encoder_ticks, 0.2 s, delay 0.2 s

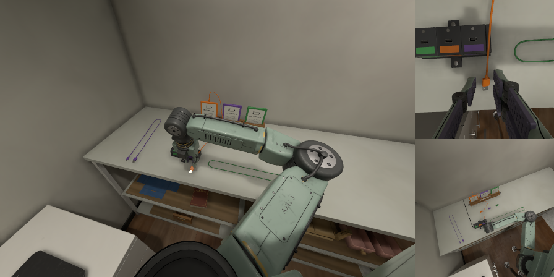R joints 75 96 -79 128 89 -94 -89, 636 -95 67, 19 -12 -97, -61 -79 -2, 28. Torso joints 605. Base. Head -20 41. Camera 236 -28 543, 71 -26 -66, -34 -94 0
2901,3145,1149,3507,3058,980,1039,28,605,0,0,2048,1821,2515

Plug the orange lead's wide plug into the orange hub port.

3044,3058,1133,3658,2876,1105,1056,24,605,0,0,2048,1822,2515
